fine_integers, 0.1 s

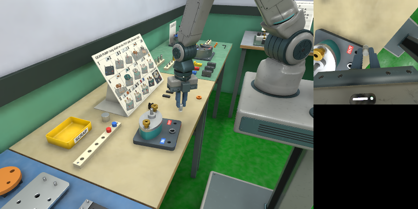R 390 99 89, 0 -1 -100, -78 -63 0, 15. Base. Camera 177 831 550, 34 -78 -52, -92 -40 0
38954,9907,8923,28273,-13558,58,1455,0,0,0

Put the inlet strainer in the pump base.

38805,16087,8938,28314,-13573,50,809,-5,5,-2
